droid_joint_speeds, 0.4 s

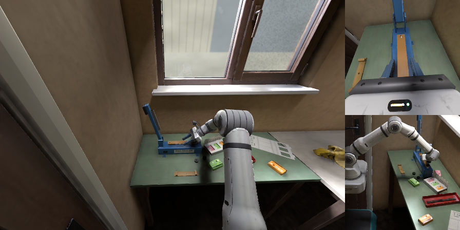R joints 0 46 87 55 72 50, 641 171 95, -14 78 -62, 98 18 0, 42. Torso joints 393. Camera 13 164 688, 85 13 -51, 15 -99 0

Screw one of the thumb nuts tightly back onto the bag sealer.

[0.02, -0.22, 0.02, -0.18, 0.04, -0.20, 0.62, 0.000]
